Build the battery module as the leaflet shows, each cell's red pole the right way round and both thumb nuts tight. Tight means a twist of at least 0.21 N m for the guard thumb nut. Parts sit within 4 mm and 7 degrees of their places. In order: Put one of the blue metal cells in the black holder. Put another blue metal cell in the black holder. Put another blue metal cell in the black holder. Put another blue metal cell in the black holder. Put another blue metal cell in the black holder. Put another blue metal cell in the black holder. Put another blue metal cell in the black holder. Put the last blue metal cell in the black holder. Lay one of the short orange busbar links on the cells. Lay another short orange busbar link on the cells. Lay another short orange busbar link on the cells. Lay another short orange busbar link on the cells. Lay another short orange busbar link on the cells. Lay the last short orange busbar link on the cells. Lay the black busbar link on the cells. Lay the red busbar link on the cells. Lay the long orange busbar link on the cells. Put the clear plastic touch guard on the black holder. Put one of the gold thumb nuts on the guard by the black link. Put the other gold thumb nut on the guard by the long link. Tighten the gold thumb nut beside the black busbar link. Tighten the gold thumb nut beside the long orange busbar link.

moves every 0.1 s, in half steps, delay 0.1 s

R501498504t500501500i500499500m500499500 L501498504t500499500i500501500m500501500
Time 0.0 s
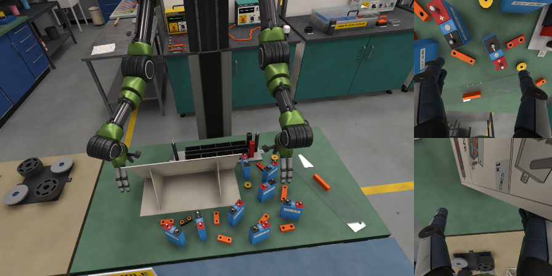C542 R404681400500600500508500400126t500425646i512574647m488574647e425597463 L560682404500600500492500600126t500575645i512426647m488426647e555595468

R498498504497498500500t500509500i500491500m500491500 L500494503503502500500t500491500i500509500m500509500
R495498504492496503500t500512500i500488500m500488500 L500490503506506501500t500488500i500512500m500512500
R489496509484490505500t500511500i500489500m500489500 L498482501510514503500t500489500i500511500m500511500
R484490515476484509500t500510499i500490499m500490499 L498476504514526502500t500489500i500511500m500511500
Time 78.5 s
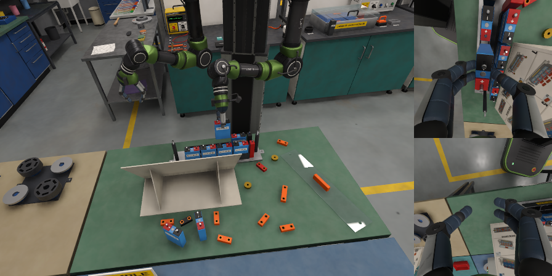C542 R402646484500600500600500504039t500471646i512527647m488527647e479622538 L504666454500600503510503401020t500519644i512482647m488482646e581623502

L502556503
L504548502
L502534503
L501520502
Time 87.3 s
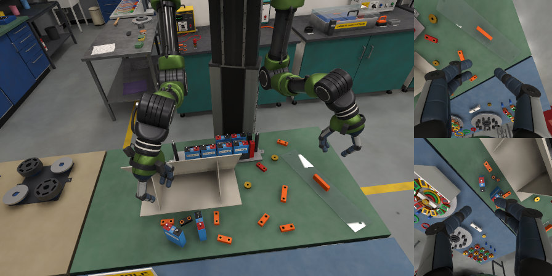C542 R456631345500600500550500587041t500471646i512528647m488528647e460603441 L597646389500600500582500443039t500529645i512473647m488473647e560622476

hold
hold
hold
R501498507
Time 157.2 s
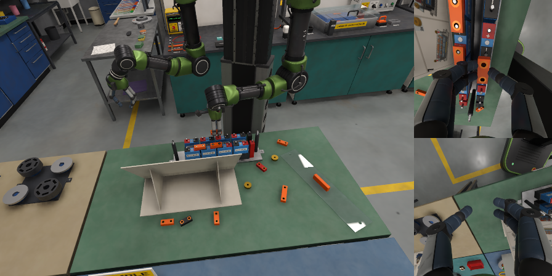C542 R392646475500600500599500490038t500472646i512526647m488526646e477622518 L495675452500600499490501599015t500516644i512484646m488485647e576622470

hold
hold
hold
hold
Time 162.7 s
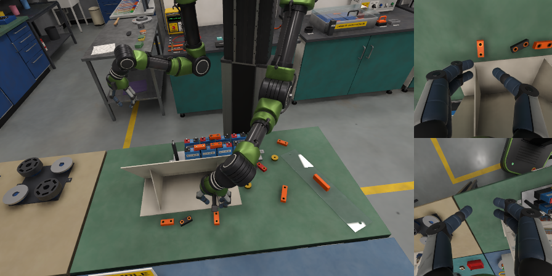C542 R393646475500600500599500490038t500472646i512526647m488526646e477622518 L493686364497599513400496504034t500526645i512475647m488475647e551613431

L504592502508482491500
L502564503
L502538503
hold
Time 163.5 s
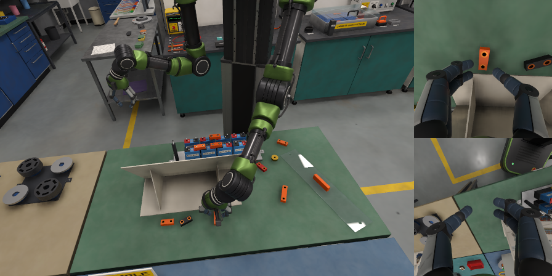C542 R393646475500600500599500490038t500472646i512526647m488526646e477622518 L494699364500599517400500496034t500526645i512475647m488475647e548610426

hold
L500508500501500502500
L500520500t500496500i500504500m500504500
L500536500i500505500m500505500
L500546500t500495500i500505500m500505500
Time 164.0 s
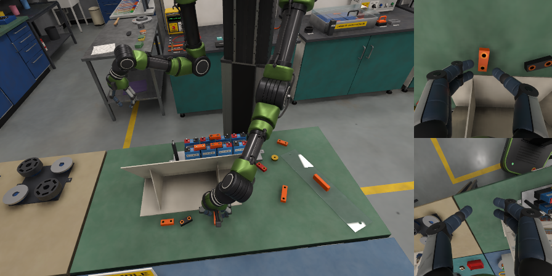C542 R393646475500600500599500490038t500472646i512526647m488526646e477622518 L493702364499598518400500496029t500523645i512478647m488478647e547609424

L501542502t500495500i500505500m500505500
L501530502t500495500i500505500m500505500
Lt500495500i500505500m500505500
Lt500495500i500505500m500505500
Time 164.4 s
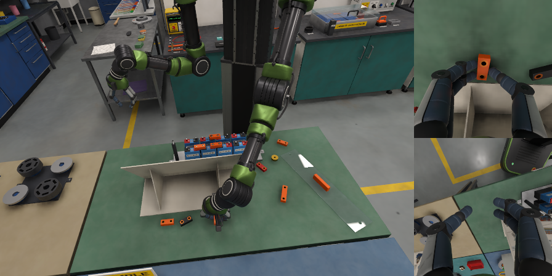C542 R393646475500600500599500490038t500472646i512526647m488526646e477622518 L493707364499598518400500496018t500518645i512483647m488483647e545605419

L502502503t500498499i500502499m500502499
Lt500492497i500506498m500506498
Lt500486494i500510496m500510496
Lt500485493i500512496m500512495
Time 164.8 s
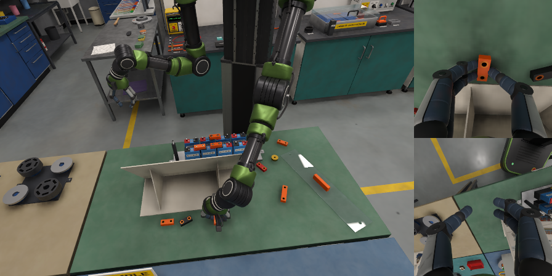C542 R393646476500600500599500490038t500472646i512526647m488526646e477622518 L493708364499598517400500496016t500517645i512484646m488484647e545605419

Lt500485494
L500492503i500512496m500512495
L500480503500502500500
L498452504500506503500
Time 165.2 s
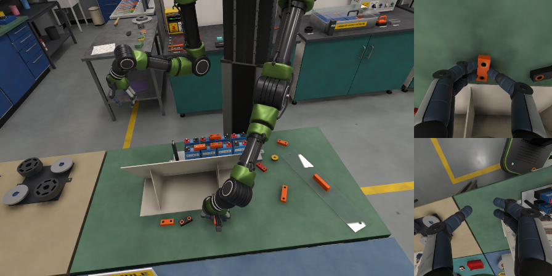C542 R393646475500600500599500490038t500472646i512526647m488526646e477622518 L493707364499598517400500496015t500516644i512484646m488484646e545606420

L495420507500510503500
L493390511497518502500
L488368514497522502500
L485358517495528504500
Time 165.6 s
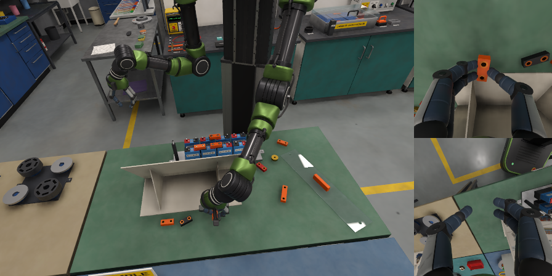C542 R393646475500600500599500490038t500472646i512526647m488526646e478622518 L492693365499599516400498503015t500516644i512484646m488484646e549611427

L484352518495532504500
L480352520495534504500
L480350523495536504500
L478350527495536504500
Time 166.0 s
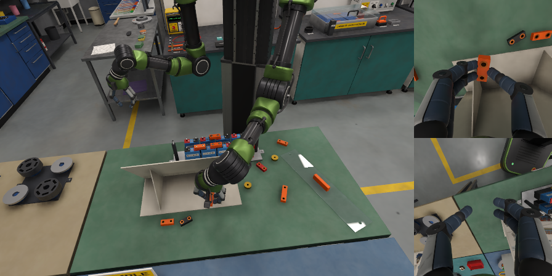C542 R393646475500600500599500490038t500472646i512526647m488526646e477622518 L489671367499599513402497520015t500516644i512484646m488484646e549613431

L478352530495538504500
L476354537495540504500
L471362548494542505500
L468376566494544505500
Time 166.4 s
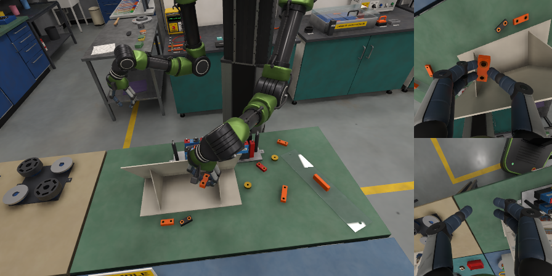C542 R393646475500600500599500490038t500472646i512526647m488526646e477622518 L485649372499600510408495540015t500516644i512484646m488484646e547612431

L465398586494546505500
L466434608494548502500
L465468624494548502500
L468504634493546501500
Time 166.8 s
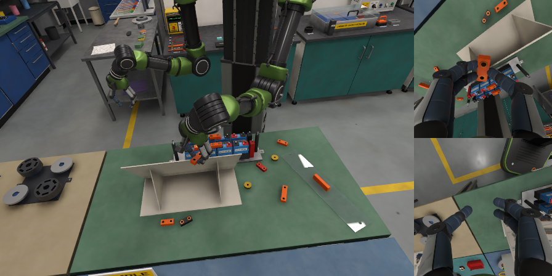C542 R393646475500600500599500490038t500472646i512526647m488526646e477622518 L480637386499600506421496561015t500516644i512484646m488484646e544613435

L472530636493546501500
L478550637494544499500
L482560636496546498500
L485566636499546496500
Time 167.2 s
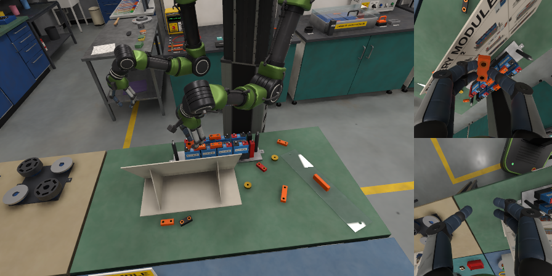C542 R393646476500600500599500490038t500472646i512526647m488526646e477622518 L475643407501600502437499578015t500516644i512484646m488484646e546617446

L488570634501546494500
L492572633501546492500
L497572632501546492500
L501572631501546489500
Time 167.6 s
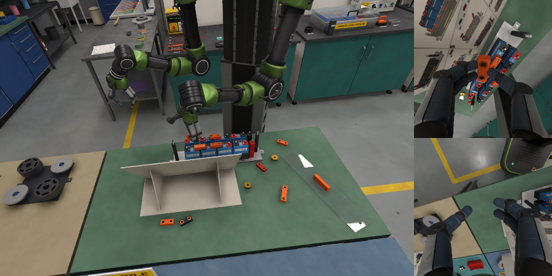C542 R393646475500600500599500490038t500472646i512526647m488526646e477622518 L474654427505600501458501591015t500516644i512484646m488484646e549619454

L505574626503546488500
L508576613506544485500
L511580598509540485500
L511576573507532487500
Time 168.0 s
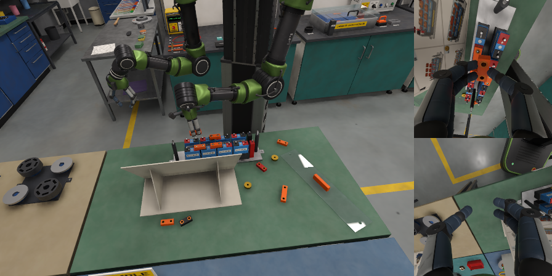C542 R393646476500600500599500490038t500472646i512526647m488526646e477622518 L474665445513599501481502598015t500516644i512484646m488484646e550620459

L511568550505522491500
L508550527
L505532513
hold
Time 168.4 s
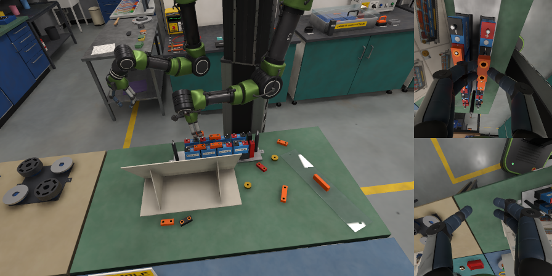C542 R393646475500600500599500490038t500472646i512526647m488526646e477622518 L475674451517598502490500599015t500516644i512484646m488484646e549620460

hold
hold
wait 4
L506500501
hold
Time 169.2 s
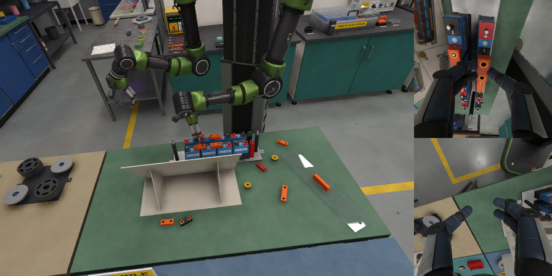C542 R393646475500600500599500490038t500472646i512526647m488526646e477622518 L475675451517599502490500600015t500516644i512484646m488484646e550620460

hold
hold
L501498502
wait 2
L503500500
L503506500497500500500
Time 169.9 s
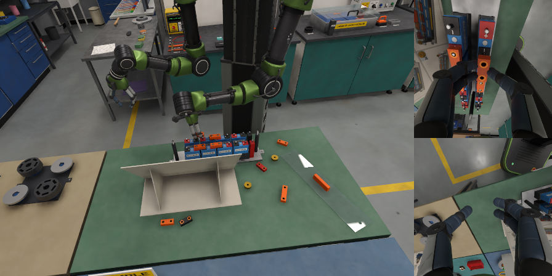C542 R393646475500600500599500490038t500472646i512526647m488526646e477622518 L476675451517599502490500600015t500516644i512484646m488484646e550620460

L503510500
L504512502494500499500
L501512502
L501512502
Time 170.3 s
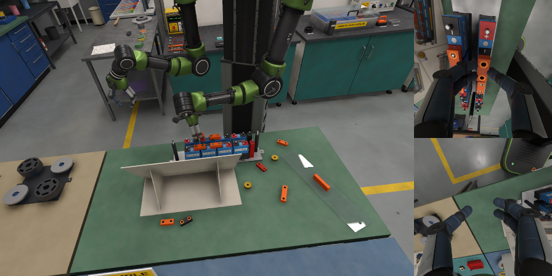C542 R393646475500600500599500490038t500472646i512526647m488526646e477622518 L476677451517598500490502599015t500516644i512484646m488484646e550620461

L501512502
L503512500
L504512502
L504512502t500487495i500513495m500513495
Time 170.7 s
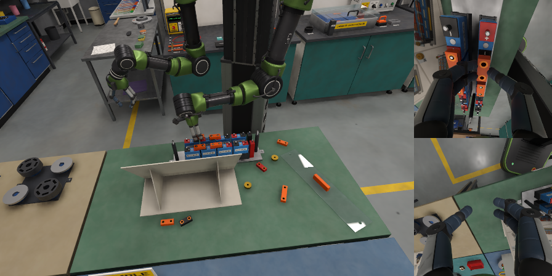C542 R393646475500600500599500490038t500472646i512526647m488526646e477622518 L476679451518598499490503599015t500516644i512484646m488484646e550620461

L503512500
L501512502
L501510502
hold
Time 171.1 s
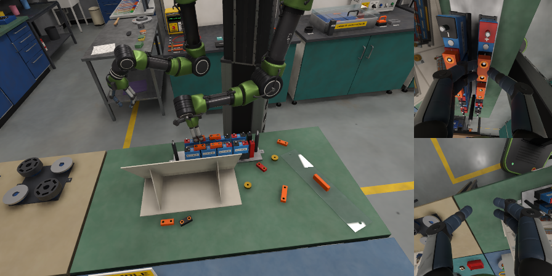C542 R393646475500600500599500490038t500472646i512526647m488526646e477622518 L476681451517598499490502599015t500516644i512484646m488484646e550620461

hold
L503502500
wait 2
R500498503500506500500t500503499i500498500m500498500 L503500500t500493498i500507498m500506498
R497496502501512502500t500507498i500495499m500495499 Lt500499500i500500501m500500501
R491492505502524503500t500503499i500498500m500498500 L503498500t500501500i500498500m500498500
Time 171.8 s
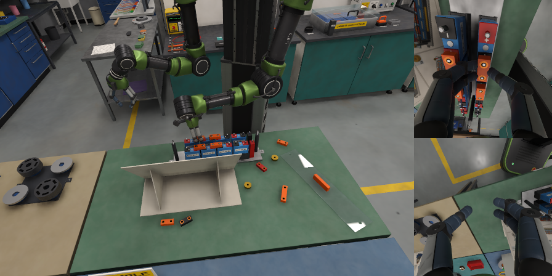C542 R392646476500600500599500489035t500473645i512526647m488526646e477622518 L476681451517598499490503599015t500516645i512484646m488484646e550620461

R486490508504534505500t500499500i500501500 L503496500t500503500i500497500m500497500
R483488511505542503500i500502501m500502501 L504490502t500504499i500496499m500496499
R481488512505548503500t500498501i500501500 L506480501501502502500t500503500
R479486512505550503500m500501500 L510466500499504506500t500503500i500497500m500497500
